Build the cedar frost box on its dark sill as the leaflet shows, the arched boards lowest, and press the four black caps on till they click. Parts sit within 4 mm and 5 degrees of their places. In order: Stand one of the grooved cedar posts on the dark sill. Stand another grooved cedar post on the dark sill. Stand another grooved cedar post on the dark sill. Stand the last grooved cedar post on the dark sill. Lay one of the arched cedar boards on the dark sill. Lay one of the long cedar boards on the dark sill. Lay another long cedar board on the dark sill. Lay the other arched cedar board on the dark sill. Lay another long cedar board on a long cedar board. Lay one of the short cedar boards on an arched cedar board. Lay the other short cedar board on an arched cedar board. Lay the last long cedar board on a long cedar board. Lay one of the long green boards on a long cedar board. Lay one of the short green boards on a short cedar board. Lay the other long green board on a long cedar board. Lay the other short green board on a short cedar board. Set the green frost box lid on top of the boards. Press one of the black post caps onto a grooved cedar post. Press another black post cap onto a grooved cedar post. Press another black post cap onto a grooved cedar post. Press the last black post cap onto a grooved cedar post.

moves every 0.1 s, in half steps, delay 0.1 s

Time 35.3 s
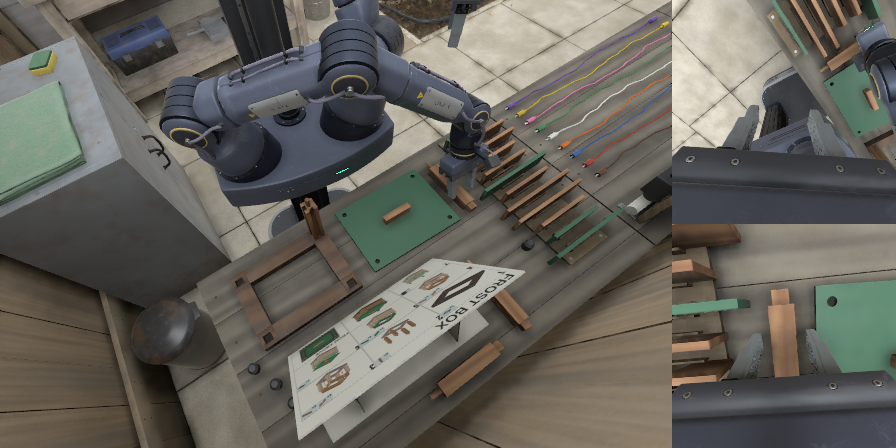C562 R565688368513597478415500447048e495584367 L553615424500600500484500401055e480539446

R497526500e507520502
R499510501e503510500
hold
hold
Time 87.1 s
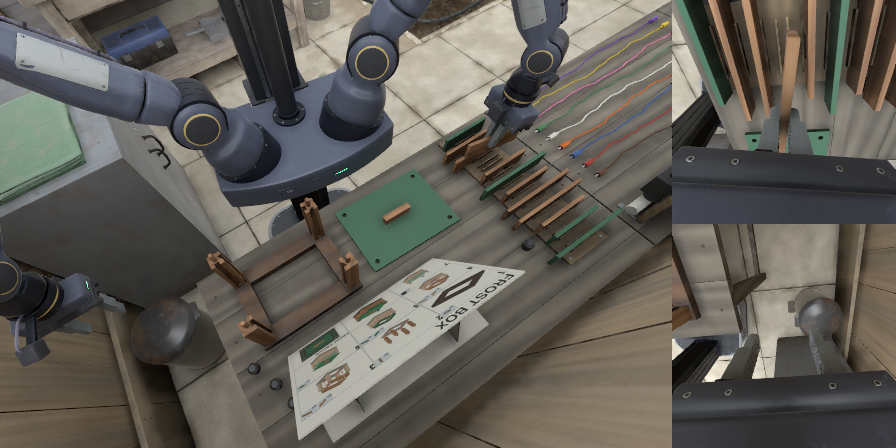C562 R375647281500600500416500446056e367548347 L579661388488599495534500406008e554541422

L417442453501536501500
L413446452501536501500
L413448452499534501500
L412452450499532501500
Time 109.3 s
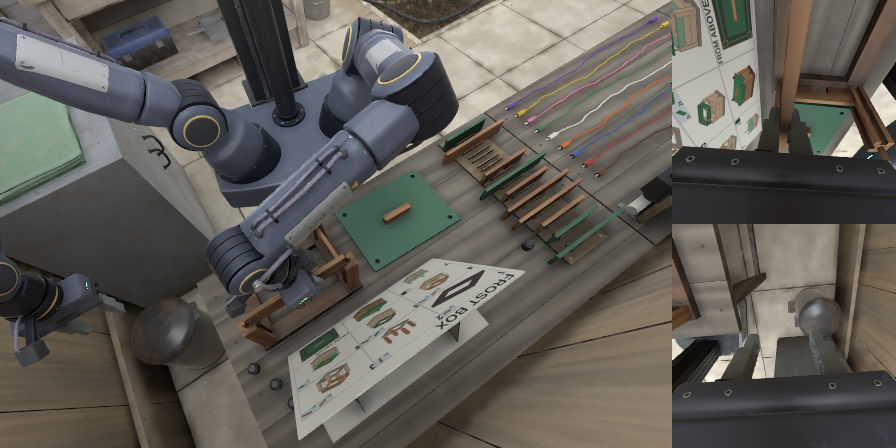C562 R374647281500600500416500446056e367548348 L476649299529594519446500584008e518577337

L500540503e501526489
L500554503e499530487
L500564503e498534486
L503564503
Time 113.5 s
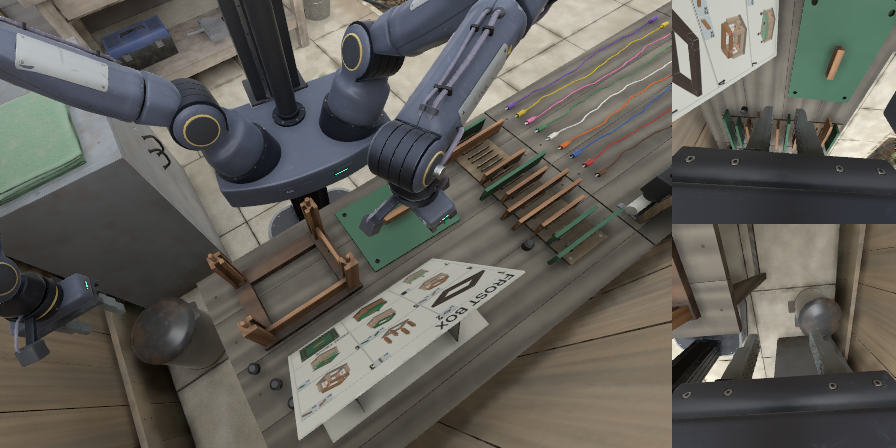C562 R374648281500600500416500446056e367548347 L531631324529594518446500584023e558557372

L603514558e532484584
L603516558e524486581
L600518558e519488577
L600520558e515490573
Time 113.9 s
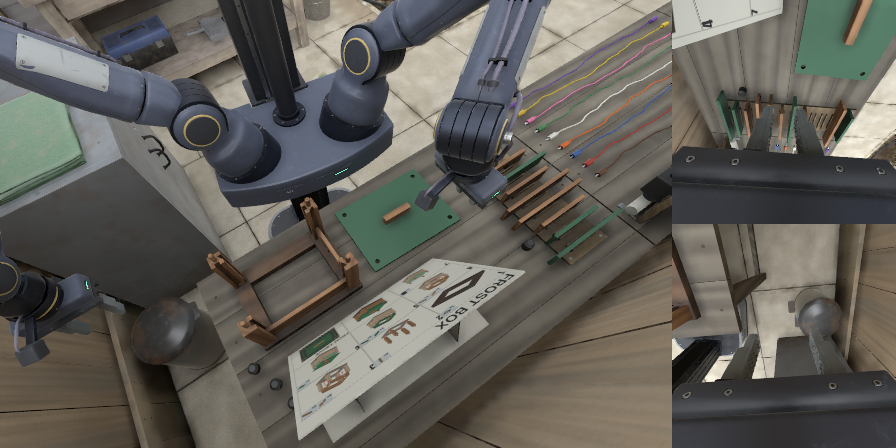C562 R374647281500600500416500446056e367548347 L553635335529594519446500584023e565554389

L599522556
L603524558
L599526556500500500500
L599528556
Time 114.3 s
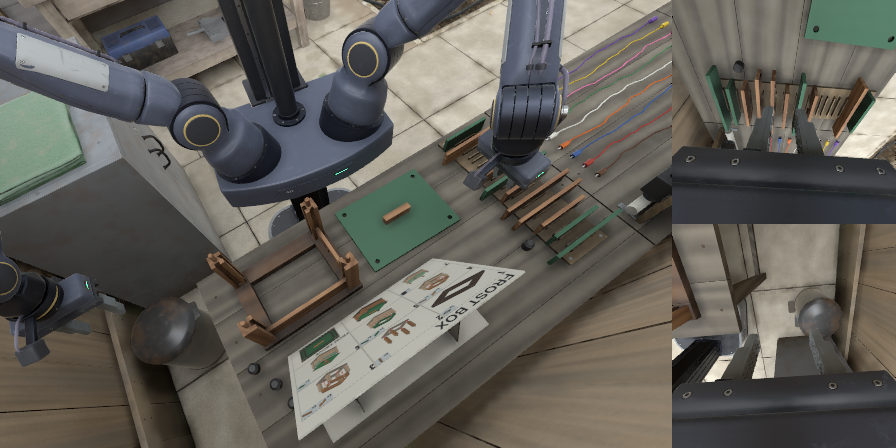C562 R375647281500600500416500446056e367548347 L574640346529594519446500584023e567552404

L599532556e512508543
L599534556e516514539
L595536555e518518532
L596538553e520522528
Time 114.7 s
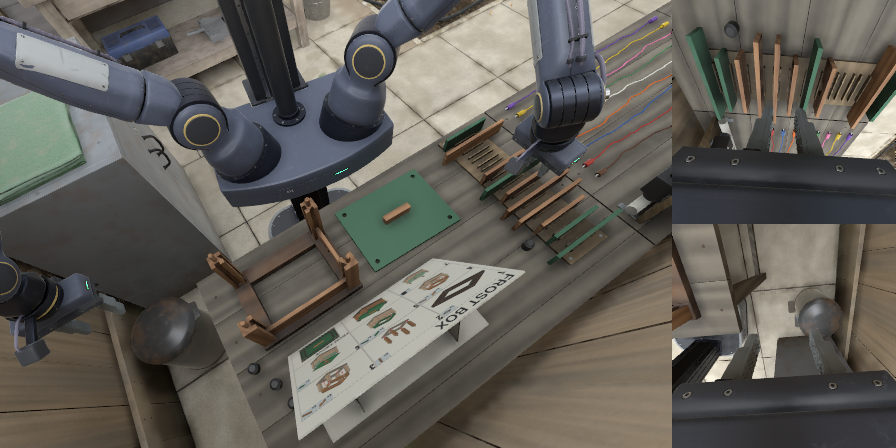C562 R375647281500600500416500446056e367548347 L595647357528594519446499584023e569553413

L592544552e523528522
L588550550e527536518
L573554539
L559556530
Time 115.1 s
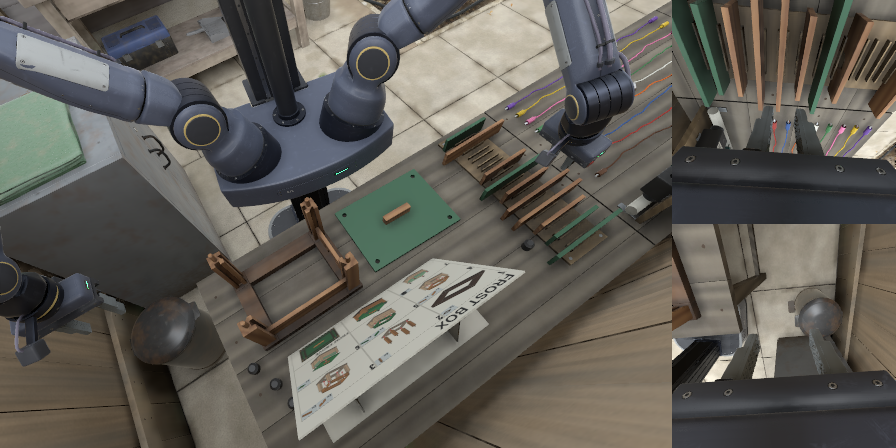C562 R375647281500600500416500446056e367548347 L614656367528594519446499584023e574559418

L533544516
L514530506
L501514501
hold
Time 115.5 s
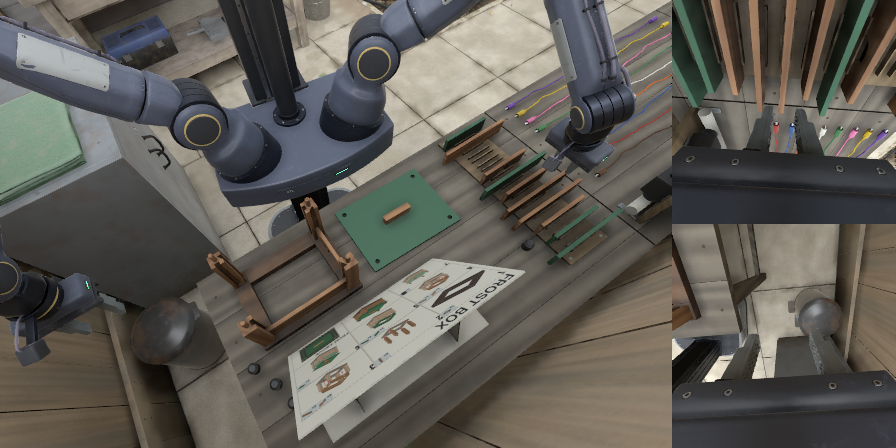C562 R375647281500600500416500446056e367548347 L620665370528594519446499584023e579565418

hold
hold
L499500501
hold
L497500500
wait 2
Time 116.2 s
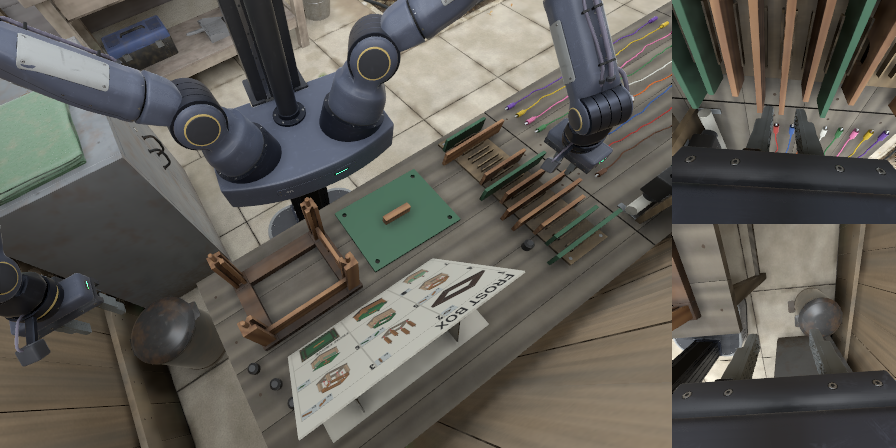C562 R375647281500600500416500446056e367548347 L620666369529594519446500584023e579565418

hold
L500516503
L503536503
L503558503
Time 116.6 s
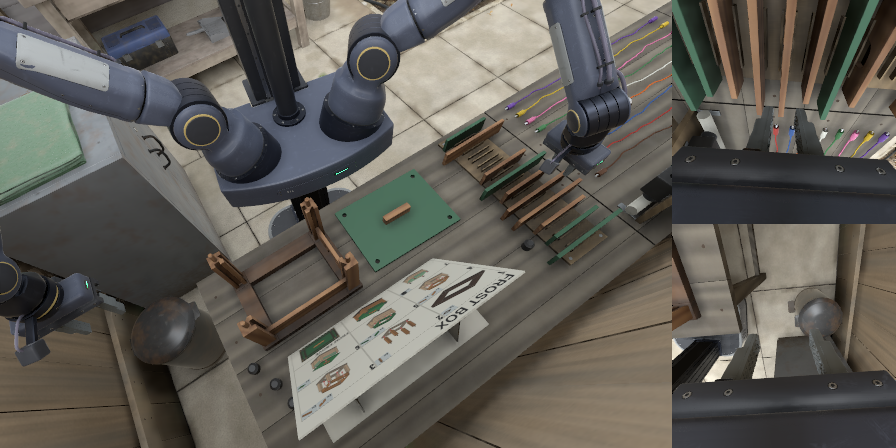C562 R375647281500600500416500446056e367548347 L620668369529594519446499584023e580566418

L504572502e527548492
L501574501e527552492
L500568503
L499548501
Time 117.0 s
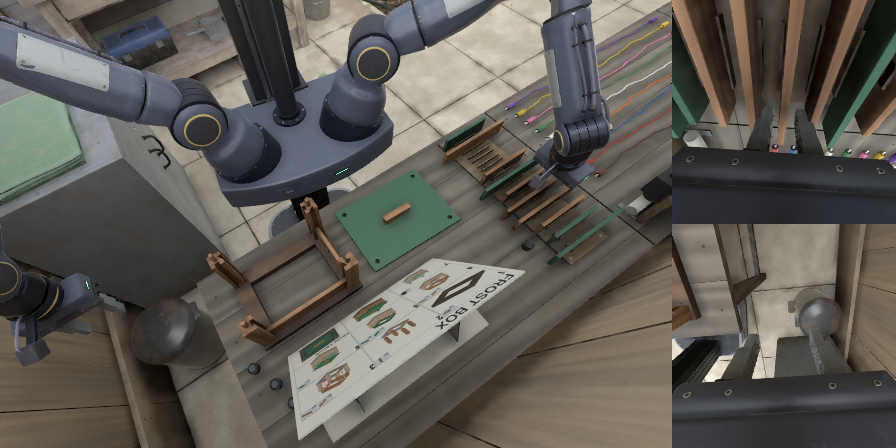C562 R375647281500600500416500446056e367548347 L621682370528594519446499584023e585575415

L499528501
L499510501
L499504501
hold
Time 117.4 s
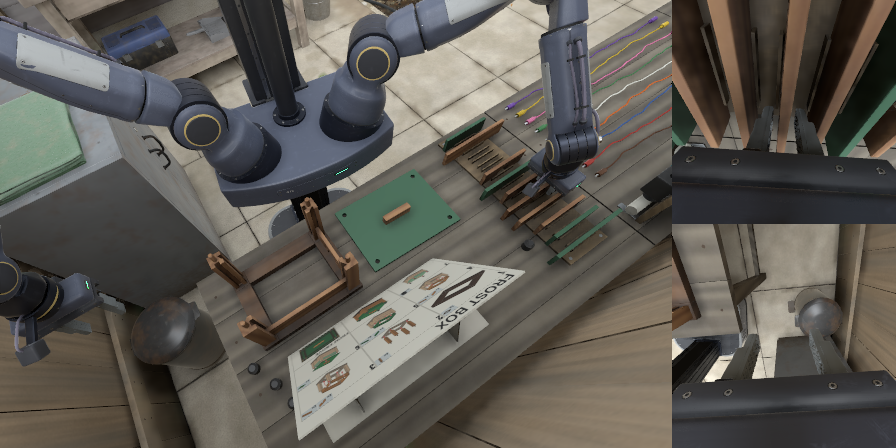C562 R375647281500600500416500446056e367548347 L621688370529594519446500584023e587580414

L499498501500500500477
hold
hold
hold
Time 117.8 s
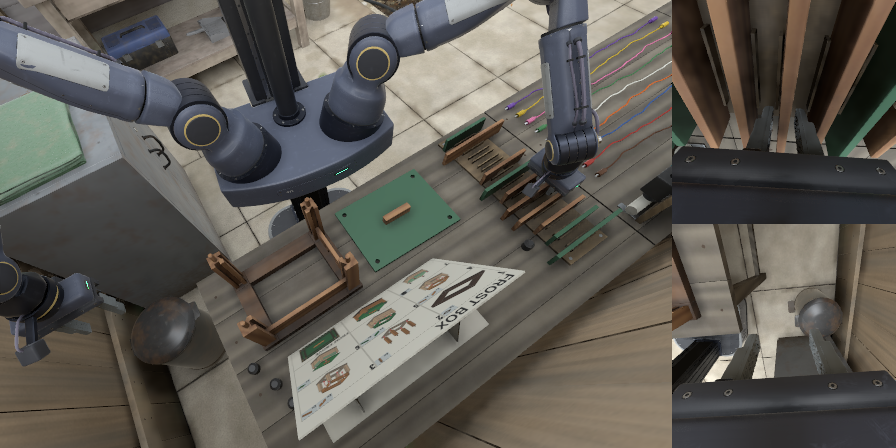C562 R375647281500600500416500446056e367548347 L621688370529594519446499584018e587580414

hold
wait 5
L501498501
hold
hold
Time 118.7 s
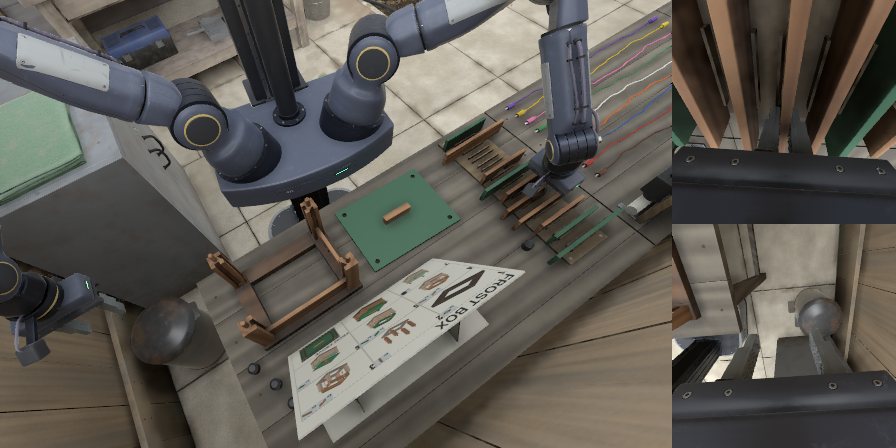C562 R375647281500600500416500446056e367548347 L621688370529594519446499584008e587580414

L499498501
hold
L499496501
L499482501
L499466501
L492440500
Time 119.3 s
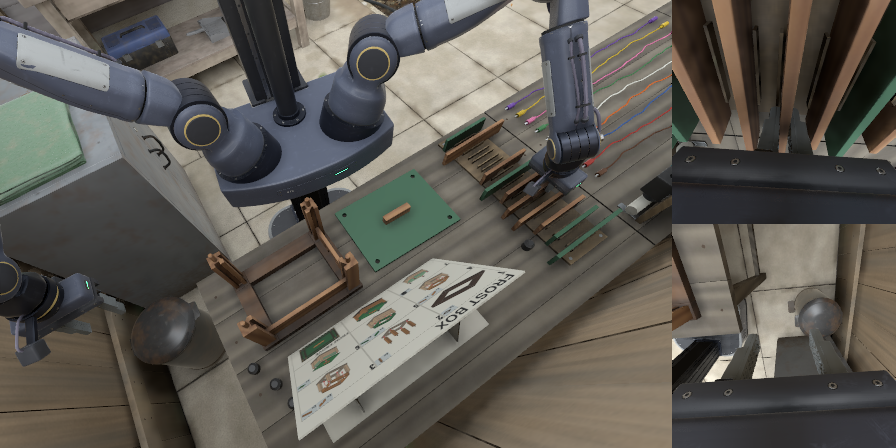C562 R375647281500600500416500446056e367548347 L621686370529594519446500584008e586579414

L482420498e474448516
L462410491e468440515
L443418487
L424426482
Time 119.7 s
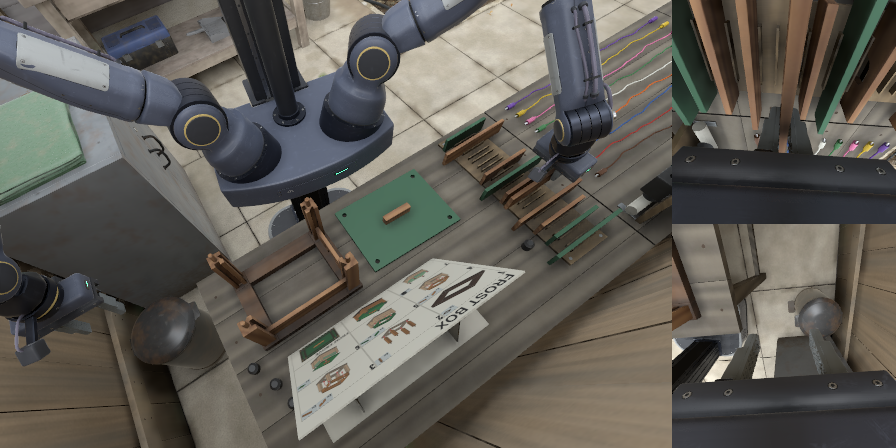C562 R375647281500600500416500446056e367548347 L616670368529594519446500584008e581569417

L412434480
L403442479
L402450478e466462493
L399454478e471468491
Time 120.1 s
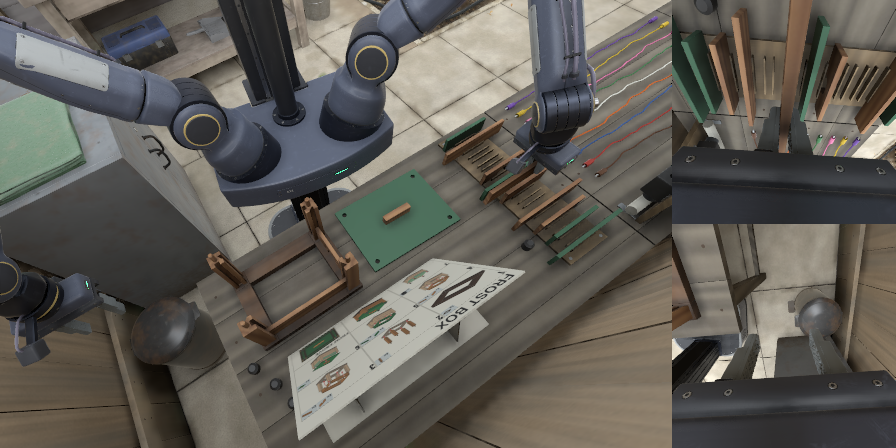C562 R375647281500600500416500446056e367548347 L597657364529594519446500584008e573557416

L401460476e475474487
L397462475
L397466475
L397468475
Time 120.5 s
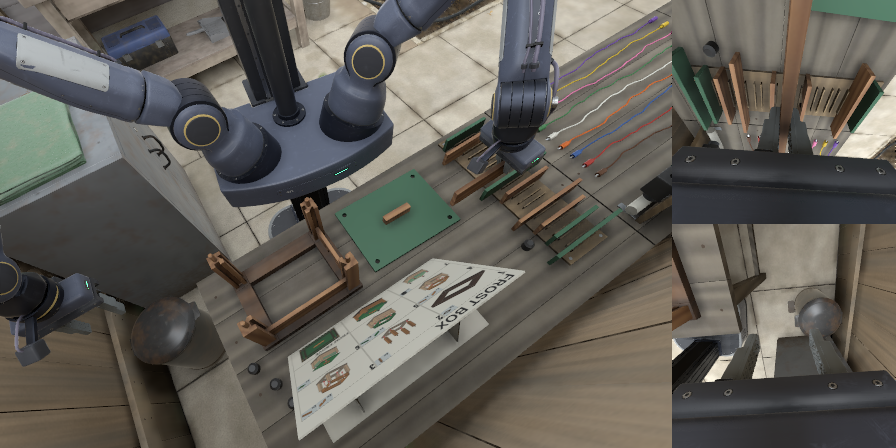C562 R375647281500600500416500446056e367548347 L576649359529594519446500584008e567550413

L395470476
L396472478e495498461
L394474475e498504453
L395478476e497506443
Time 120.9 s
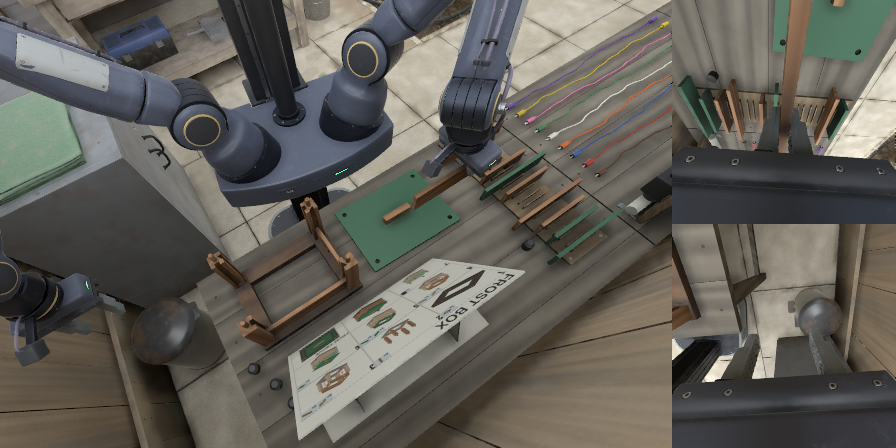C562 R374647281500600500416500446056e367548347 L554643354529594519446500584008e564548406

L394478475e494508433
L391478474e490510426
L391480474e482512420
L392482476e473512416
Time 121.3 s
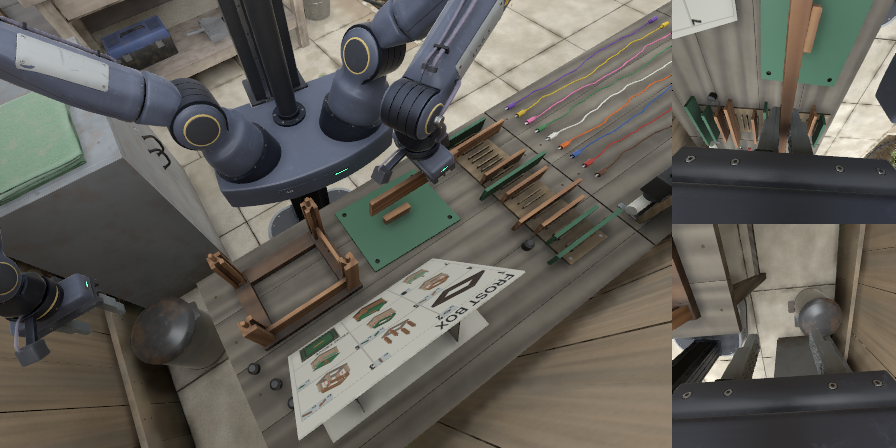C562 R374647281500600500416500446056e367548347 L532638349529594519446500584008e562549393

L392484476e465512413
L392486476e456514413
L392486476e448514415
L392488476e441516419
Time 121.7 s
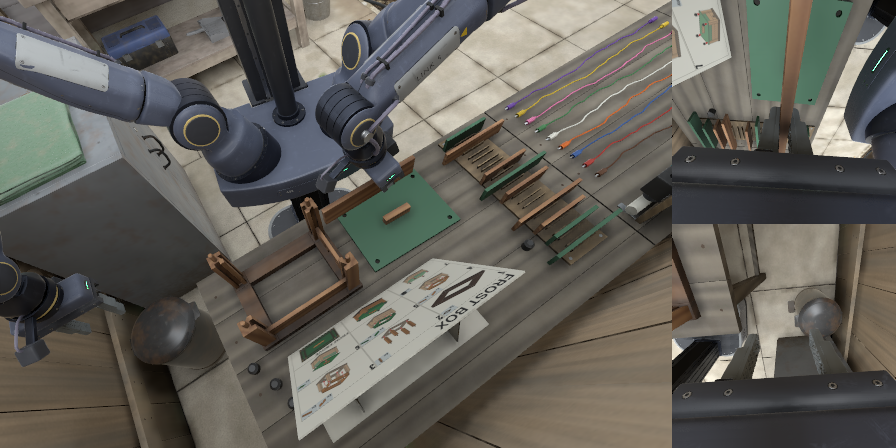C562 R374647281500600500416500446056e367548347 L509635344529594519446500584008e554552375

L392490476e432516421
L394492477e427518431
L392492476e420518435
L394494477e415520442
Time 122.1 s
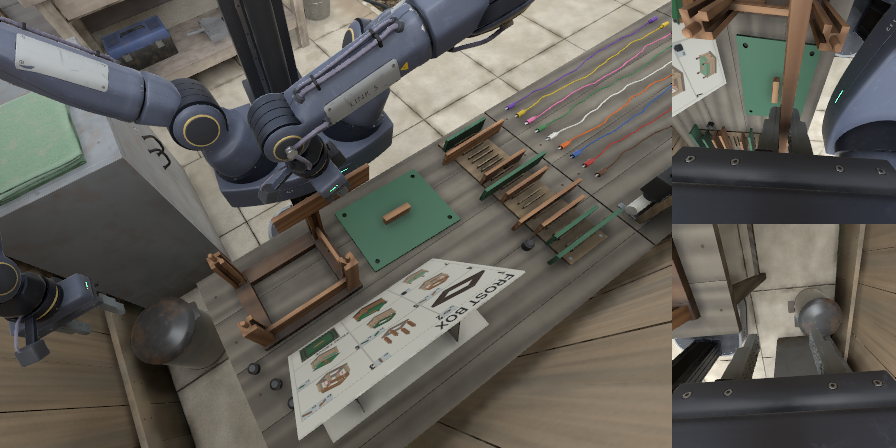C562 R374648281500600500416500446056e367548347 L486633338529594519446500584008e540555359

L394494477e412520447
L396500480e410524454
L403508482e411526461
L419518487e424528469
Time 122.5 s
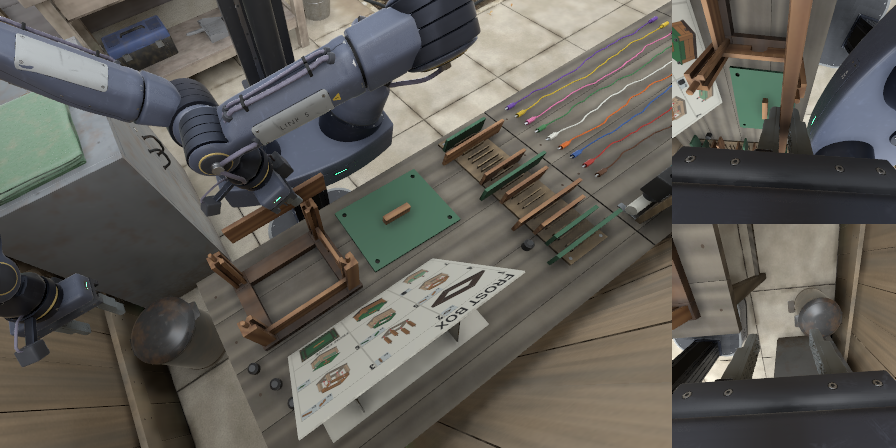C562 R374648281500600500416500446056e367548347 L464633334529594519446499584008e522559349

L444524491
L472524499
L490520501
hold
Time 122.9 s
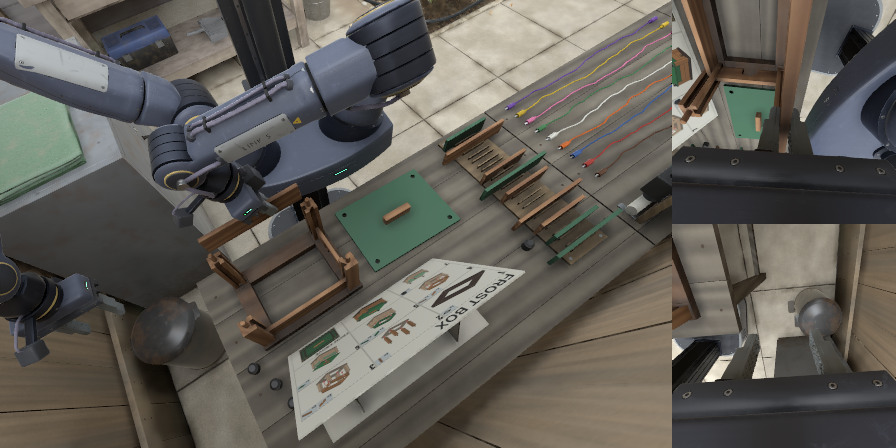C562 R374647281500600500416500446056e367548347 L454638332529594519446499584008e510564344

L501502501
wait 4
L503498503
hold
hold
L501500504
hold
hold
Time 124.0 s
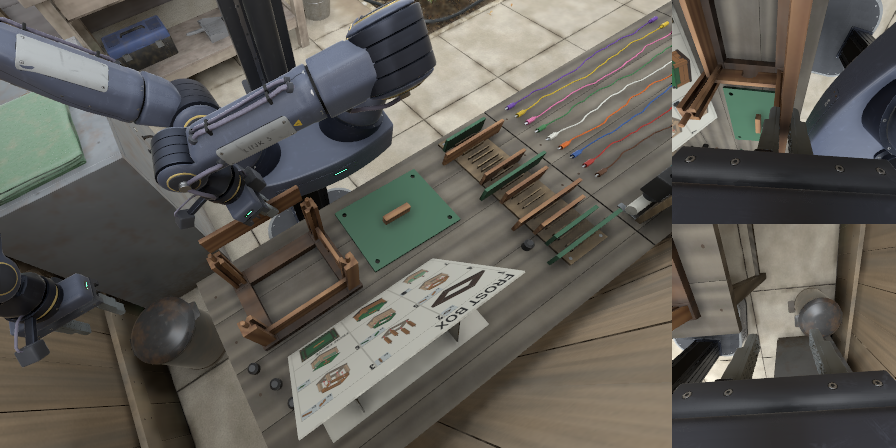C562 R374647281500600500416500446056e367548347 L454639332529594519446499584008e510565344

L503502503
L504506504
L504510504499500499500
L503510503
L500510503
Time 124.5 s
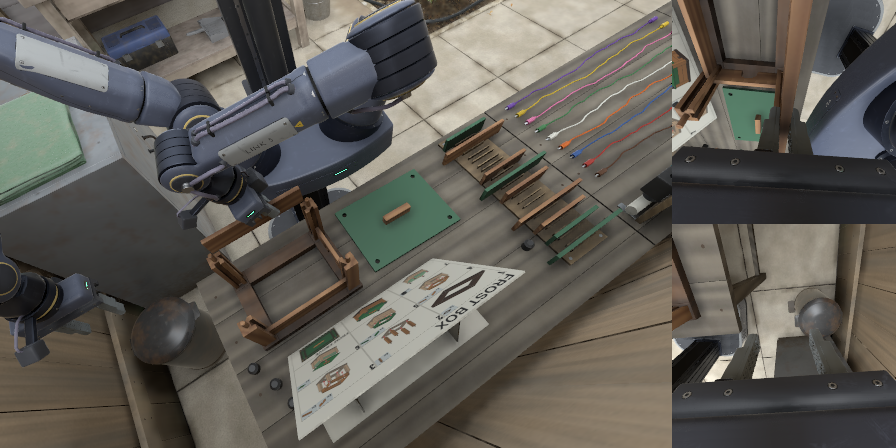C562 R374647281500600500416500446056e367548347 L454640332529594519446500584008e510565343

L500510503
L503512503
L503510503
L501510501
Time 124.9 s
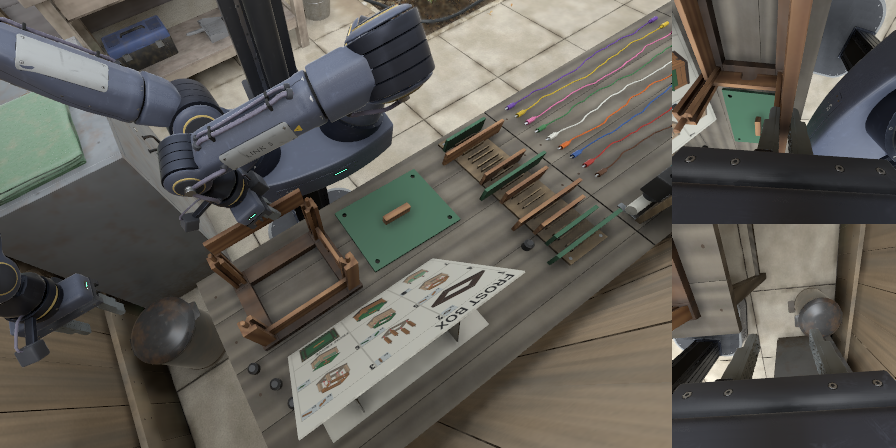C562 R374647281500600500416500446056e367548347 L454643332529594518446500584008e509566343

L500510503
L500510503
L500510503
L501510501
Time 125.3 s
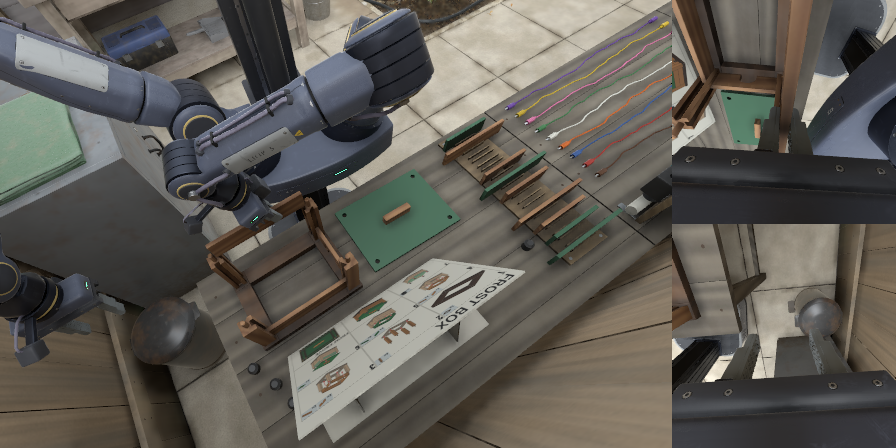C562 R374647281500600500416500446056e367548347 L454645332529594519446500584008e509567342

L503510503
L503510503
L500510503
L500510503
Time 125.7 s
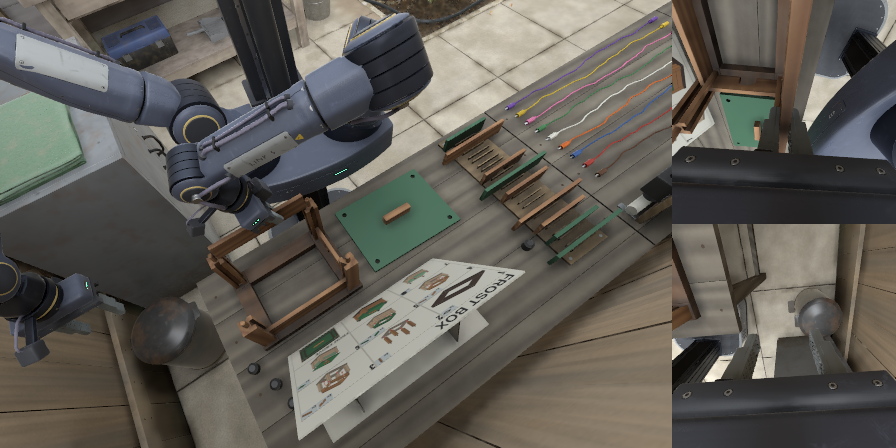C562 R374647281500600500416500446056e367548347 L454647332529594518446500584008e509568342

L500510503
hold
hold
hold
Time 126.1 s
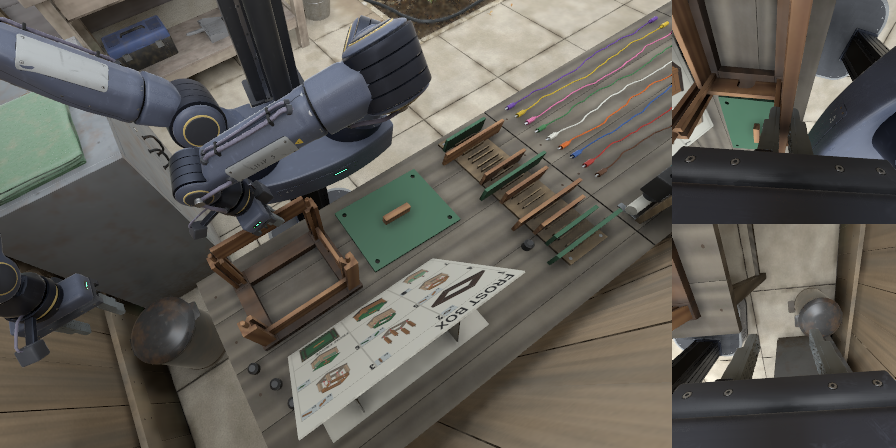C562 R374647281500600500416500446056e367548347 L454649332529594519446500584008e508568341

L501508501
L500522503e499518490
L501542504
L500554503
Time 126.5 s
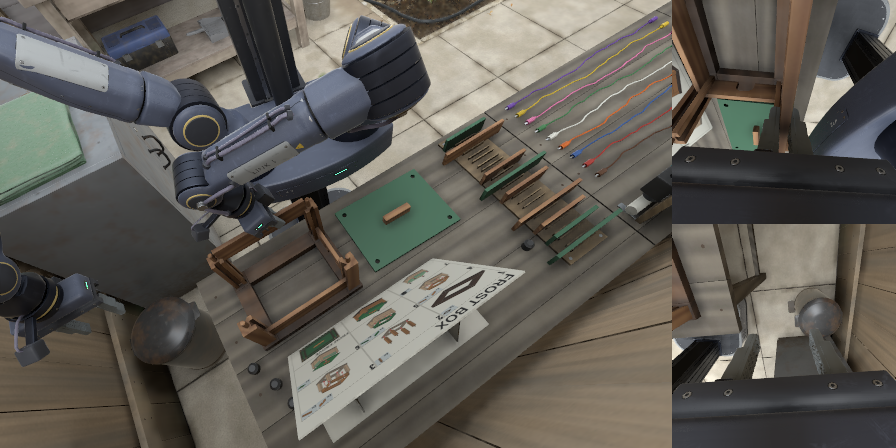C562 R374648281500600500416500446056e367548347 L454653332529594519446500584008e508570340

L501562501
L501568501
L501568504
L501568504e490542482
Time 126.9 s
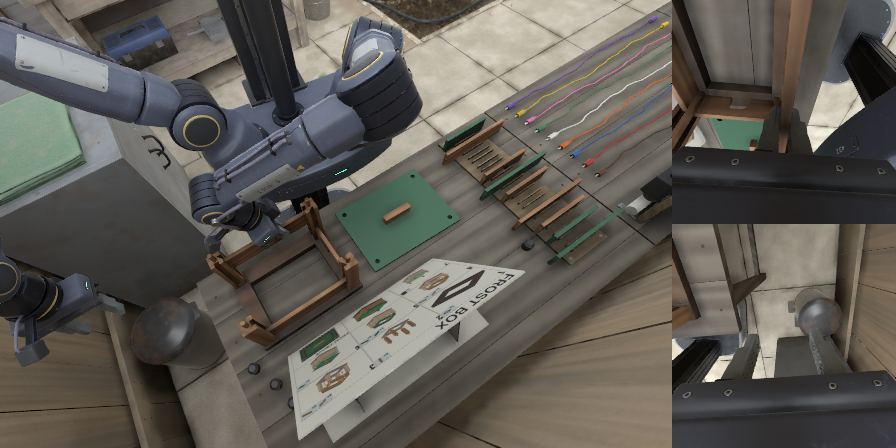C562 R374647281500600500416500446056e367548347 L454666332529594519446500584008e506576337

L500564503e490544482
L501560501
L501550501
L501538504
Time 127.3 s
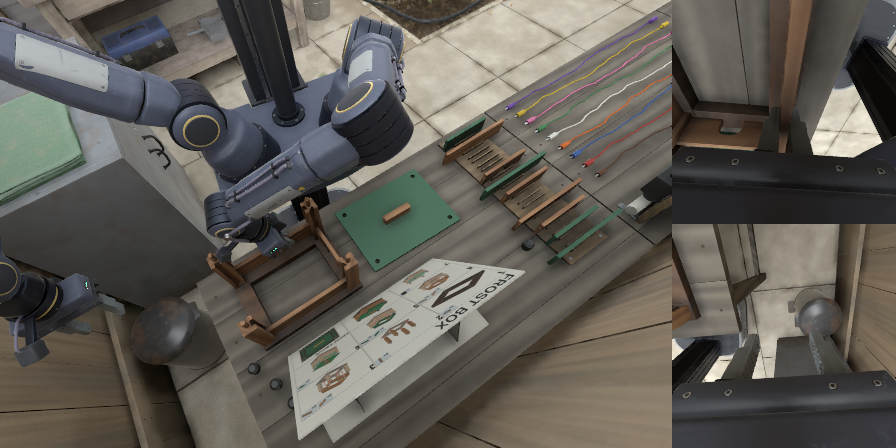C562 R374647281500600500416500446056e367548347 L454680332529594519446500584008e504584334

L500522503
L500512503
hold
hold
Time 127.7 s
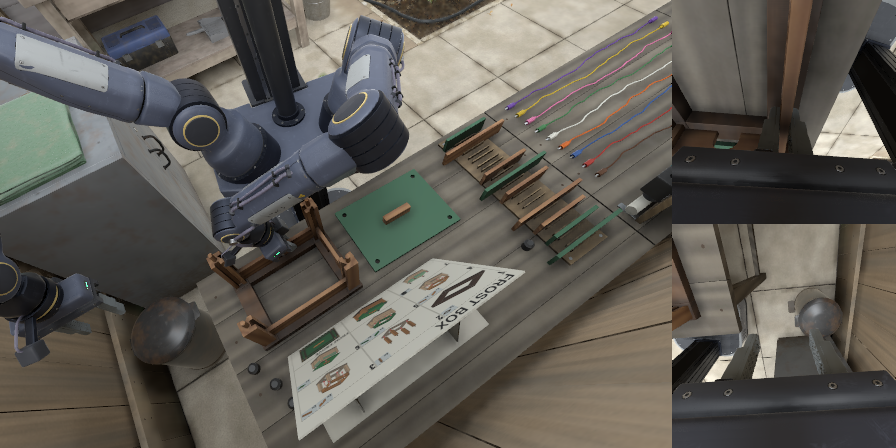C562 R374647281500600500416500446056e367548347 L454684332529594518446501584008e502587333

hold
L500500503500502500515
hold
hold
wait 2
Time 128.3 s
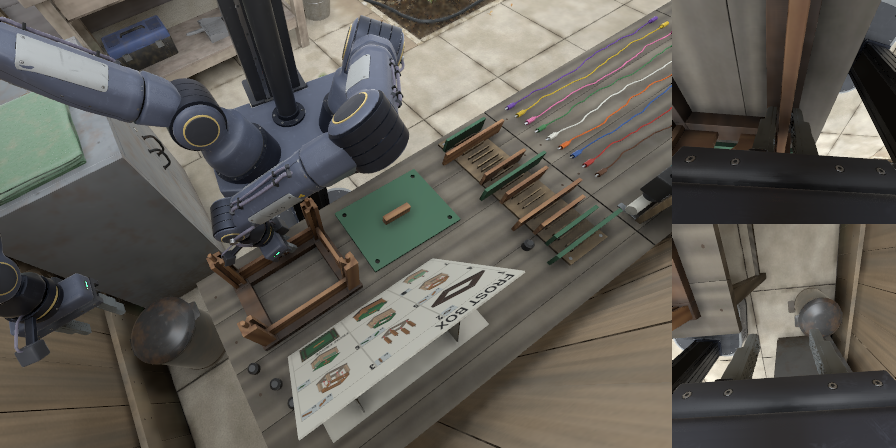C562 R374648281500600500416500446056e367548347 L454684332529594518446500584022e502587333

hold
L503498503
hold
L501498501
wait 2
L501482501
